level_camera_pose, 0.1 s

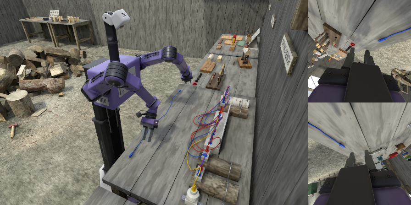R -64 759 811, -22 81 -54, 77 -19 -61, 31. L 289 752 1541, 28 78 56, -96 27 10, 32. Base. Camera 883, -1 53 85, 100 2 0
R484690453478581446577481439031 L572688635528578556404527510032 B500500500

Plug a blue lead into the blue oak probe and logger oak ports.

R477691452474576440583486447031 L567690639528573562404519521032
